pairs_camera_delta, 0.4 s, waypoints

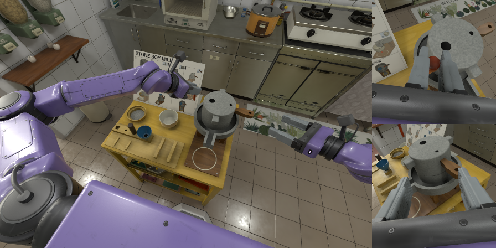R 311 4 499, -60 -43 67, 77 -52 35, 70. L 36 -137 588, 66 -3 75, 56 68 -47, 19. Base. Head 18 56. Camera 725, 0 -56 -83

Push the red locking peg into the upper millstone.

R: position x=+0 y=+0 z=+0 | L: position x=+140 y=+1 z=-17 rotation rx=+0.4 ry=-3.9 rz=-6.0 grip=-19 | base forward=+0 left=+0 turn_left=+0.0 | head pan=-0.1 tilt=+0.0
